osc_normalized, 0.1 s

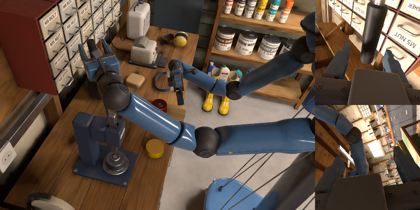R 545 -55 295, -25 97 6, -24 0 -97, 94. L 833 148 601, 62 -78 10, 78 62 -6, 64. Camera 502 807 1084, 11 -69 -71, -97 -23 7

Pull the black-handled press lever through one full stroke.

[0.000, 0.000, 0.000, 0.000, 0.000, 0.000, -1.00, 0.040, -0.044, 0.009, -0.005, 0.006, -0.005, 0.50]
